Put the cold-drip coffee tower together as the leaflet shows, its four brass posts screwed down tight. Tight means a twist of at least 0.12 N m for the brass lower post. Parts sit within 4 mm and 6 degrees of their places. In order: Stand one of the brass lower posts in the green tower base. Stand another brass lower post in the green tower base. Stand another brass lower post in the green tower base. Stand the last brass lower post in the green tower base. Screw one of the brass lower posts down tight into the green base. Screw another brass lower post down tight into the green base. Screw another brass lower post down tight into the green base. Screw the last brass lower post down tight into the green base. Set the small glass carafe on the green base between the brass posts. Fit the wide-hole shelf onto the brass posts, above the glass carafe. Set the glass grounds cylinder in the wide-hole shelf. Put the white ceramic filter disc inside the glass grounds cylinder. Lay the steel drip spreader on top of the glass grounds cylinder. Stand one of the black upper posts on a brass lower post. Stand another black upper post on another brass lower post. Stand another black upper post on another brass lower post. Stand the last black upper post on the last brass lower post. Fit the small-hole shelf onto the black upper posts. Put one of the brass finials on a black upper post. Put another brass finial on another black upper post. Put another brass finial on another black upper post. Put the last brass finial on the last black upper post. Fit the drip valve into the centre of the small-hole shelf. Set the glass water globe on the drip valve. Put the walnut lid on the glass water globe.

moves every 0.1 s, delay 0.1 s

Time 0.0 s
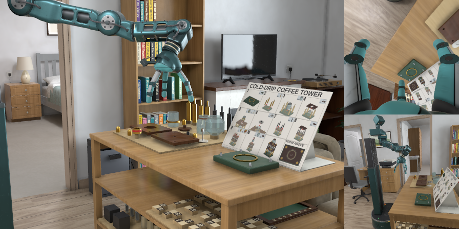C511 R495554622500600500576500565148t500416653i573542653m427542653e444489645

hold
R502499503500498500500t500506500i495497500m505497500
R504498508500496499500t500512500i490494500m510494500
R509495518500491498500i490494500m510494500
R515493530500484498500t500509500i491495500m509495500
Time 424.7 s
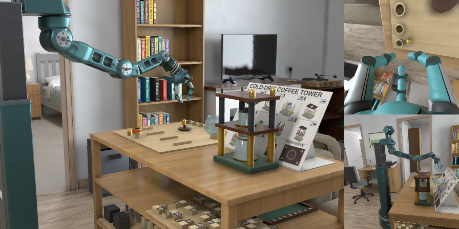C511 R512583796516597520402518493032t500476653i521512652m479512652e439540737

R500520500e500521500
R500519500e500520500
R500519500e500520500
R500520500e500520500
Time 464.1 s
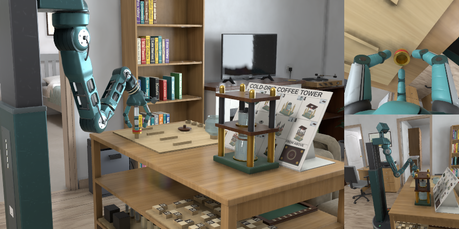C511 R459602718500600499416499446055t500464653i531518652m469518652e419585662

R500508500t500512500i490494500m510494500
Rt500511500i490494500m510494500
Rt500506500i496498500m504498500
Rt500504498i496497498m504498498
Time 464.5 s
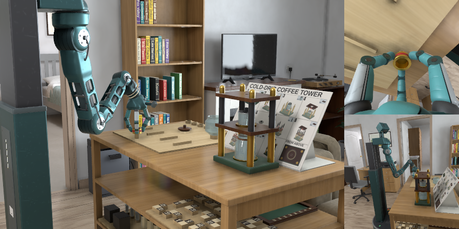C511 R459604718500600499416500446039t500474654i524514653m475514653e419585661

Rt500511494i486492493m514492493
Rt500519491i477487488m523487488
Rt500520491i476486487m524486487
hold
hold
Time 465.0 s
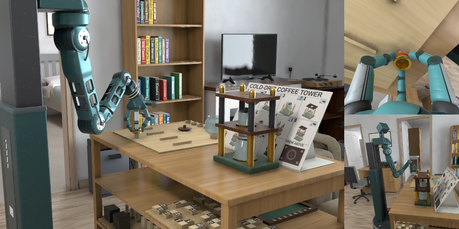C511 R459604718500600499416499446036t500476652i523513652m476514652e419585661

R500493500t500518492
R500485500
R500473500
R501464500
R505457500501502499500
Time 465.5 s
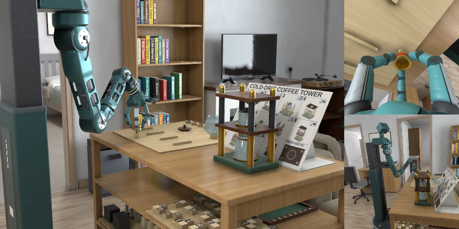C511 R459599717500600499416500446036t500476652i523513652m476514652e420584664

R512457500501504498500
R524462498503508496500
R535469496504512494500
R543475493503515494500
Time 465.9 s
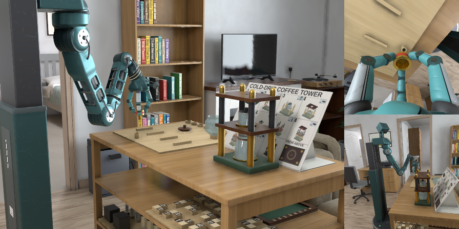C511 R464582717503600502413504452036t500476652i523513652m476514652e427579675

R546477491501516496500
R547479489500516497500
R546480487499516497500
R546480484499516498500
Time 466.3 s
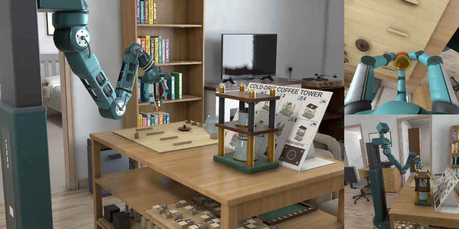C511 R485571713510599503404511475036t500476652i523513652m476514652e441571680

R547478481499517499500
R548478477499517500500i476487487m524487487
R548478474499517501500
R546479471499516501500
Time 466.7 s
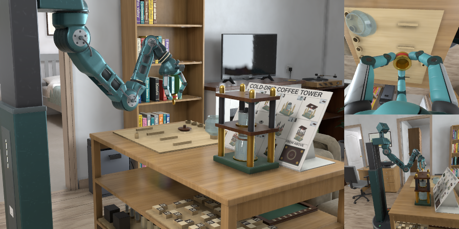C511 R502563706511599499401511495036t500476652i523513652m476514652e452564682

R544479470500515500500i476487487m524487488
R543479467501515501500i475487487m524487488
R543478463502516502500i475487487m524487488
R544477459503517505500i475488487m524487487
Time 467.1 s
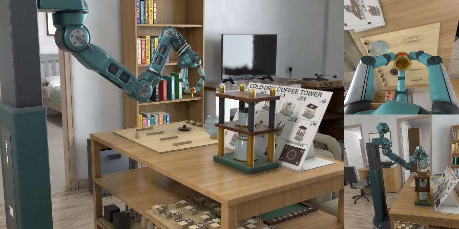C511 R523554691507600497402508521036t500476652i523513652m476514652e470550676

R543477456503517507500i475488487m524487487
R539478454502516505500i475488487m524487487
R535480454501515501500i475488487m524487488
R534479451500516499500i475488487m524487488
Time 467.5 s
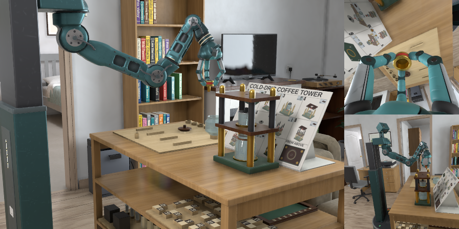C511 R540545673499600500410499543036t500476652i523513652m476514652e484535665

R533478447500517499500i475488487m524487487
R532478443500517499500i475488487m524487487
R530481440500516499500i475488487m524487487
R527486438499516499500i475488487m524487487
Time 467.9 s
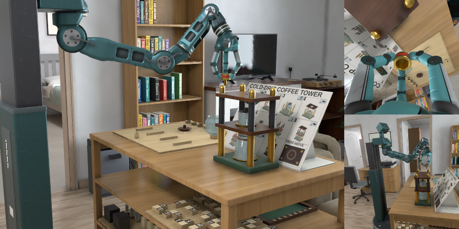C511 R552537654499600500421499561036t500476652i523513652m476514652e490524656

R524492438499516499500i475488487m524488487
R519499444500515499500i475488487m524488487
R514504454500512499500i475488487m524488488
R509507469499508499500i475488487m524488488
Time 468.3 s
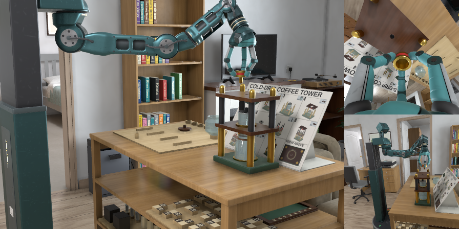C511 R562534626499600500438499579036t500476652i523513652m477514652e494506639

R505506482499504499500i475488487m524488488
R502504493i475488487m524488488
R501501498500501499500i475488487m524488488
Ri475488486m524488487
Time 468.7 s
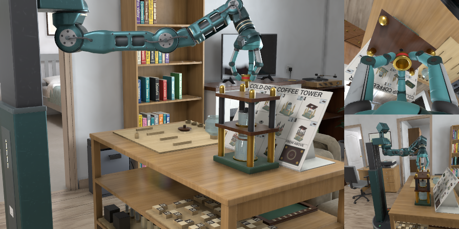C511 R564536619500600500443500582036t500476652i523513652m477514652e494505637

Ri475488486m524488487
Ri475488487m524488488
Ri475489487m525488487
Ri475489487m525488487
Ri475489487m525488487
Ri475489487m525488487
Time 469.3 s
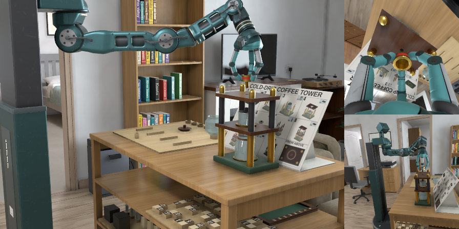C511 R564536619500600500443500582036t500476652i523513652m477514652e494505637

Ri475489487m525488487
R499500500i475489487m525488487
R499503499i475489487m525488487
R500506499i475489487m525488487
R500508499i475489487m525488487
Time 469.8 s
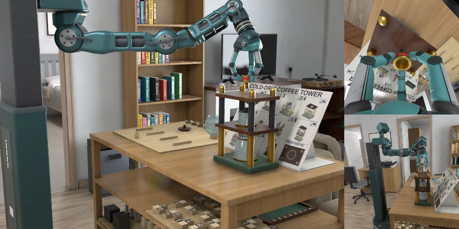C511 R564538619500600500443500582036t500476652i523513652m477514652e494507636

R500509499i475489487m525488487
R499508499i475489487m525488487
R500506500i475489487m525488487
R500505501i475489487m525488487
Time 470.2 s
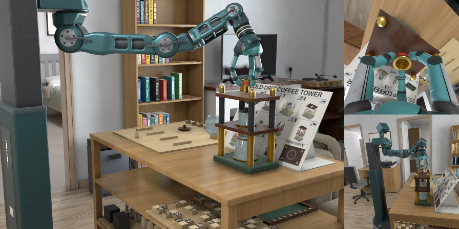C511 R564541618500600500443500582036t500476652i523513652m477514652e493510636

R500505501i475489487m525488487
R499505500i475489487m525488487
R499506500i475489487m525488487
R499508500i475489487m525488487
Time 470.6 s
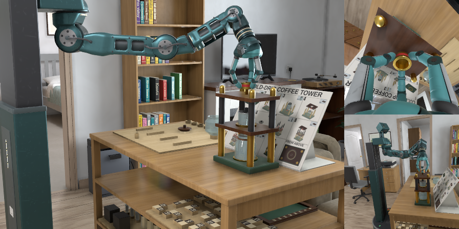C511 R564544619500600500443500582036t500476652i523513652m477514652e493512636

R500510500i474489487m525488487
R500509500i474489487m525488487
R500507500i474489487m525488487
R500504500i474489487m525488487
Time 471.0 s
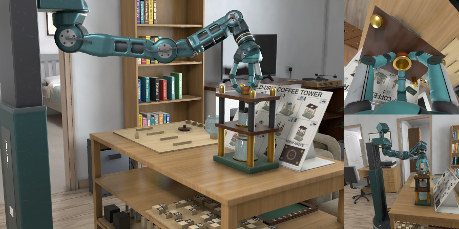C511 R564547619500600500443500582036t500476652i523513652m477514652e493514636

R500503500i474489487m525488487
Ri474490487m525488487
Ri474490487m525488487
Ri474490487m525488487
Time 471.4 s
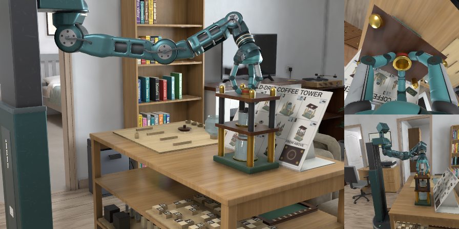C511 R564548618500600500443500582037t500475652i524514652m476514652e493515636

Ri474490487m525488487
Ri474490487m525489487
Ri474490487m525489487
Rt500513494i480492491m519491491
Rt500505499i493497498m507497498
Rt500499500i501500500m499500500
Rt500499500
Rt500498500i501501500m499501500
Rt500498500i502501500m499501500
Rt500493500i505503500m495503500
Rt500492500i507504500m493504500
Rt500493500m494503500
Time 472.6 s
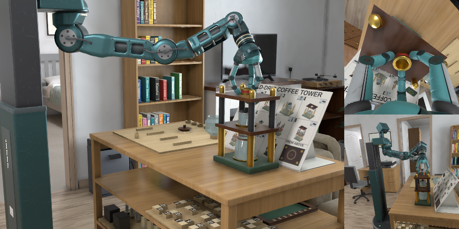C511 R564548618500600500443500582046t500469652i527516652m472516652e493515636

Ri503502500m498501500
hold
hold
R500499500
R500494500
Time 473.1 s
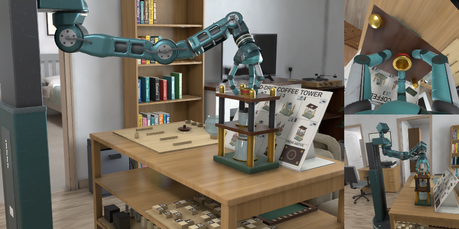C511 R564548618500600500443500582056t500464652i531518652m469518652e493515636

R500486501
R500476506500498500500
R501470514500496500500t500497500i502501500m497502500
R502475530500493500500t500491500i507504500m493504500
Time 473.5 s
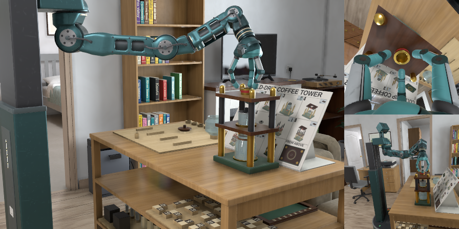C511 R564540621500600500441500581057t500464652i532518652m468518652e493509638

R502485546500489500500t500486500i512507500m488507500
R502497560500486500500t500483500i515509500m485509500
R500506566500484500500t500483500i515509500m485509500
R497513568500484500500
